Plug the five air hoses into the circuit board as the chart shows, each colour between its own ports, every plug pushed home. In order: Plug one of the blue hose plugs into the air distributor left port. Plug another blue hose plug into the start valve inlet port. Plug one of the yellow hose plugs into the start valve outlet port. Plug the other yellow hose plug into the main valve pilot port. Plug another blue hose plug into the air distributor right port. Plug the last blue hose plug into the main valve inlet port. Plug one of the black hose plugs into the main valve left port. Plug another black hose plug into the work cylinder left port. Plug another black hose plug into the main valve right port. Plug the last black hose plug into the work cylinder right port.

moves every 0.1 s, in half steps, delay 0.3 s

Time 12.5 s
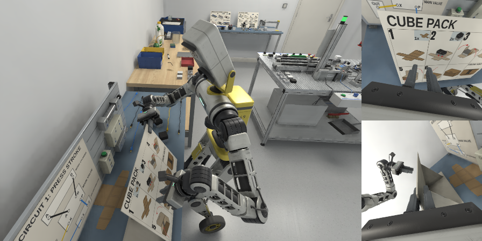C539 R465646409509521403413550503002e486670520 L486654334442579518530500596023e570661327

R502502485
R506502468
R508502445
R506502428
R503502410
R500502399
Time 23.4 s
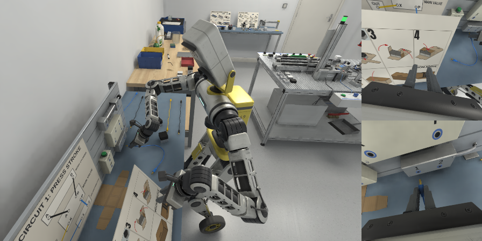C539 R433692431436577505507500600012e462635499 L486654334442579518530500596023e570661327

hold
hold
R486500502
R473500502
R469498504
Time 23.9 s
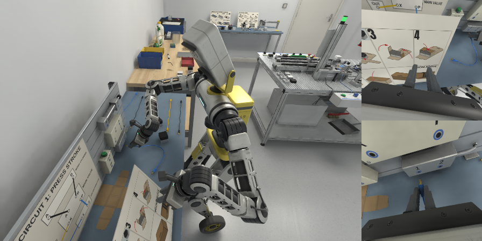C539 R433692431436577505507500600012e462635499 L486654334442579518530500596023e570661327

R473498502
R474498501
R476500500
R473498500
R473498500
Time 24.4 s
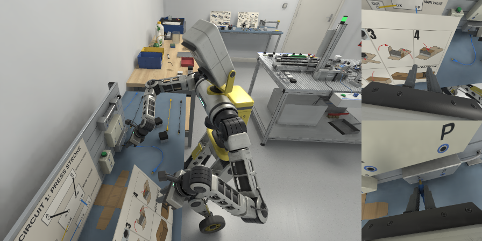C539 R426692432437577505507500600012e462634499 L486654334442579518530500596023e570661327

R474500501500500506500
R472500501499500508500
R472502501499500508500
hold
R482500500
